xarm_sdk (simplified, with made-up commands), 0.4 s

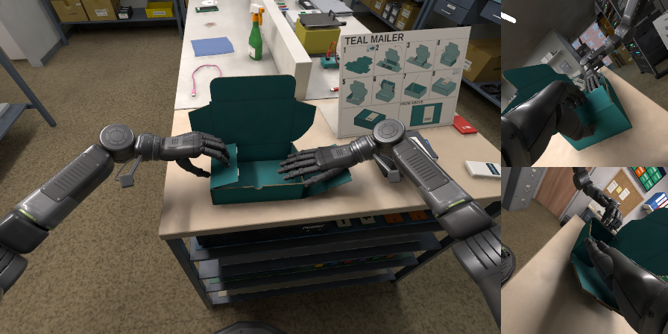R 489 -174 -3, 1 33 -95, -9 94 32, 29, tips 55 104 74, 27 142 98, 4 153 102, -17 145 97, -39 123 85. L 478 90 74, 8 -59 -81, -11 80 -59, 48, tips 15 -16 124, 21 -79 125, 4 -78 125, -12 -79 122, -27 -81 109. Base. Head 0 48. Camera 74 0 542, 66 0 -75, 0 -100 0
right.set_servo_cartesian([488.7, -173.7, -3.0, 161.1, 2.3, -175.1])
right.set_gripper_position(253)
right.move_thumb(55.2, 104.1, 73.8)
right.move_index(26.7, 142.1, 97.6)
right.move_middle(4.1, 153.3, 101.9)
right.move_ring(-17.4, 145.0, 96.9)
right.move_little(-39.1, 122.9, 85.2)
left.set_servo_cartesian([478.3, 90.2, 74.5, -143.7, 0.2, -172.3])
left.set_gripper_position(421)
left.move_thumb(14.9, -15.7, 124.3)
left.move_index(21.0, -78.8, 125.2)
left.move_middle(4.0, -77.8, 124.9)
left.move_ring(-12.5, -78.9, 121.5)
left.move_little(-27.1, -81.0, 108.7)
base.move(0.0, 0.0, 0.0)
head.move(0.0, 48.1)

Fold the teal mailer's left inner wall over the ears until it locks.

right.set_servo_cartesian([486.2, -174.4, -17.6, 163.9, 0.2, -175.3])
right.set_gripper_position(221)
right.move_thumb(52.3, 105.2, 75.1)
right.move_index(28.7, 137.1, 103.1)
right.move_ring(-17.3, 145.0, 96.9)
right.move_little(-42.1, 117.8, 90.2)
left.set_servo_cartesian([480.9, 83.2, 49.8, -153.8, 0.2, -174.0])
left.set_gripper_position(427)
left.move_thumb(15.1, -15.8, 124.3)
left.move_index(21.0, -78.7, 125.2)
left.move_middle(4.0, -78.3, 124.8)
left.move_ring(-12.5, -79.1, 121.5)
base.move(0.0, -0.1, 0.0)
